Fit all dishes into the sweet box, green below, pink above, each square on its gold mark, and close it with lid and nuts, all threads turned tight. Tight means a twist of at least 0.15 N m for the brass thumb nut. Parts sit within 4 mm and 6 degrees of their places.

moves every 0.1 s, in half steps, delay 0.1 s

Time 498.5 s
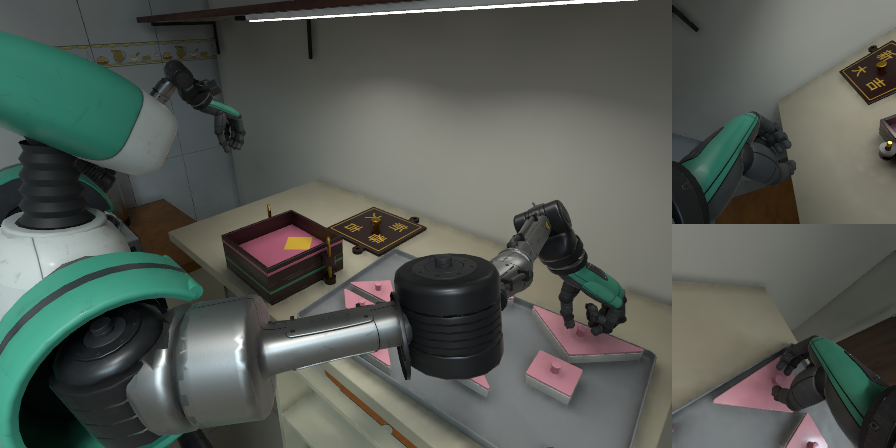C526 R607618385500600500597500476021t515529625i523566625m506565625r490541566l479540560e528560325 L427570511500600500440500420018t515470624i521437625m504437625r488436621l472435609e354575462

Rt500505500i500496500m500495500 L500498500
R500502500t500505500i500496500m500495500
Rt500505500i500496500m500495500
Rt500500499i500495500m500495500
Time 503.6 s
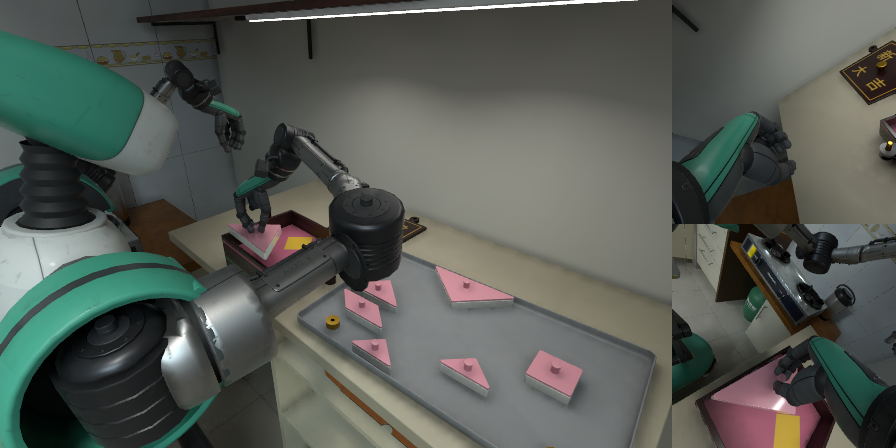C526 R454596442500600499406501533006t515535624i523556625m506556626r490542558l478541553e510559361 L427570511500600500440500420018t515470624i521437625m504437625r488436621l472435609e354575462

hold
R500508500507494500500
R501516502513490499500
R502522499
R499520498
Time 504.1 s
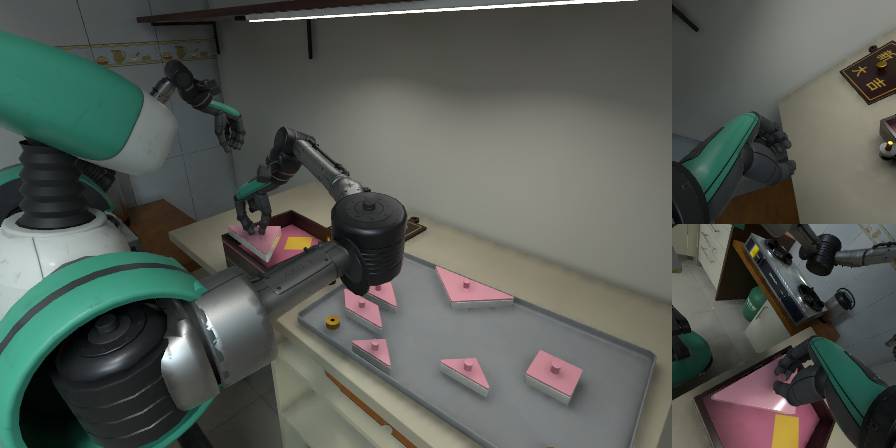C526 R455598442501600504404499529006t515535624i523556625m506556626r490542558l478541553e511560361 L427570511500600500440500420018t515470624i521437625m504437625r488436621l472435609e354575462

R496522498
R496520498
R498520497
R498522497i500498500m500495498r500500499
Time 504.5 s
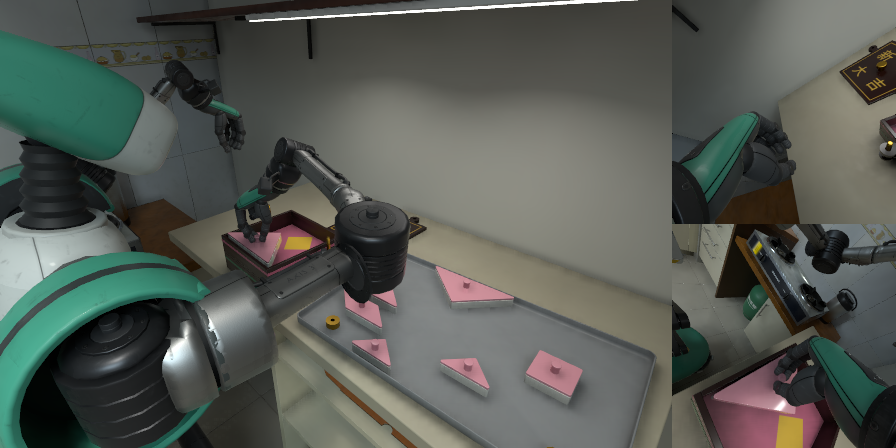C526 R454602442501600505404499529006t515535624i523556625m506556626r490542558l478541553e512563360 L427570511500600500441500420018t515470624i521437625m504437625r488436621l472435609e354575462

R498522497
R498520497
R499510498e502498499
hold
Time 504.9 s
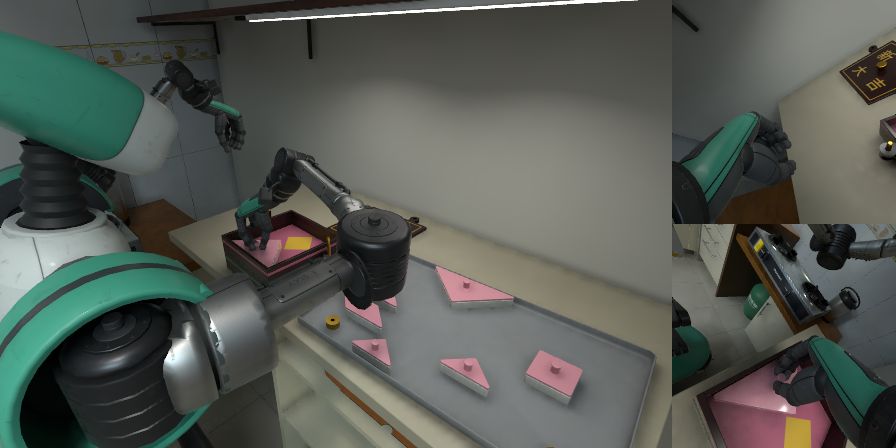C526 R454608442501600505404499529006t515535624i524556626m507556626r490542558l478541552e512565360 L427570511500600500440500420018t515470624i521437625m504437625r488436621l472435609e354575462

hold
hold
hold
R500502500
R498508501500498500500t499505498m499496498
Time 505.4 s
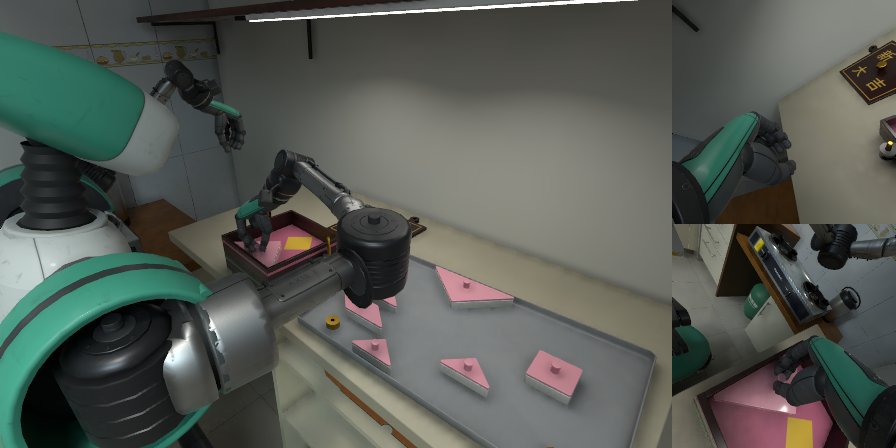C526 R454608442501600505404499529006t515535624i524556626m507556626r490542558l478541552e513565360 L427570511500600500440500420018t515470624i521437625m504437625r488436621l472435609e354575462

Rt500502500i500499500m500499500
Rt500499500i500501500m500501500
Ri500502500m500502500
Rt500498500i500503500m500503500
